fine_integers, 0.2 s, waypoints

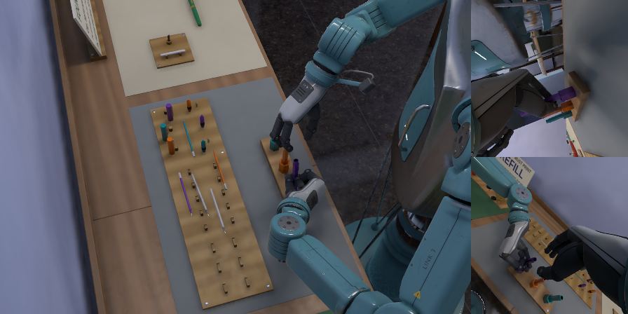R 346 91 172, -10 10 -99, 69 72 1, 33, tips 15 23 124, 21 71 125, 4 71 125. L 343 111 60, 55 -69 -47, 76 64 -5, 0, tips 15 -39 124, 17 -51 125, 7 -44 66. Base. Camera 285 791 1097, 15 -55 -82, -96 -27 0
34629,9149,17157,-11229,-27952,-892,3293,1530,2309,12424,2102,7096,12524,420,7107,12527,34302,11090,5963,8607,19280,-5864,0,1477,-3931,12415,1669,-5080,12532,654,-4400,6641,0,0,0

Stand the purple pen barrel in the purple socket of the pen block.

34043,11197,15862,-11527,-27643,-1040,3448,1522,2249,12435,2100,7211,12520,420,7134,12536,34319,11064,5983,8604,19276,-5871,26,1561,-4353,12291,1703,-4599,12446,654,-4400,6656,-2,2,-4
